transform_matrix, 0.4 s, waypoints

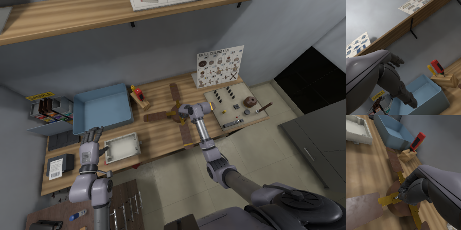R 517 -192 128, -2 3 -100, 76 64 0, 0, tips 15 39 124, 21 53 126, 5 54 125, -12 43 56, -28 39 51. L 448 280 328, 70 -12 -71, -70 12 -71, 96, tips 15 12 123, 26 -105 124, 5 -106 125, -16 -106 122, -40 -102 103. Base. Head -18 66. Camera 216 -18 915, 39 -13 -91, -31 -95 0
right matrix: -0.644 0.764 -0.024 0.517 0.764 0.645 0.026 -0.192 0.036 -0.001 -0.999 0.128; gripper: 0.000; thumb: 0.015 0.039 0.124; index: 0.021 0.053 0.126; middle: 0.005 0.054 0.125; ring: -0.012 0.043 0.056; little: -0.028 0.039 0.051
left matrix: -0.174 -0.696 0.696 0.448 -0.985 0.122 -0.124 0.280 0.001 -0.707 -0.707 0.328; gripper: 0.096; thumb: 0.015 0.012 0.123; index: 0.026 -0.105 0.124; middle: 0.005 -0.106 0.125; ring: -0.016 -0.106 0.122; little: -0.040 -0.102 0.103
base: 0.000 0.000 0.000
head: -0.314 1.152

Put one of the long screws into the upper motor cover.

right matrix: -0.644 0.764 -0.024 0.517 0.764 0.645 0.027 -0.189 0.036 -0.001 -0.999 0.128; thumb: 0.015 0.047 0.121; index: 0.021 0.049 0.124; middle: 0.005 0.050 0.123; little: -0.027 0.039 0.051
left matrix: -0.173 -0.696 0.696 0.448 -0.985 0.122 -0.124 0.280 0.001 -0.707 -0.707 0.328
head: -0.312 1.152
